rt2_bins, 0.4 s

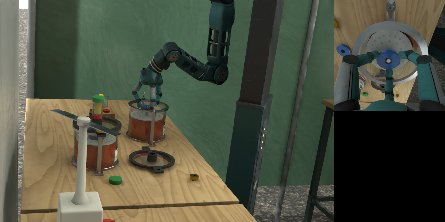R 272 200 130, 1 1 -100, -99 -12 -2, 49, tips 0 -35 152, 27 16 152, -28 16 152. Base. Camera -417 1915 660, 32 -90 -28, -93 -36 9

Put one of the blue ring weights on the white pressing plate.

0 128 128 112 128 128 128 195 128 129 127 128 129 129 128 128 128 128 128 128
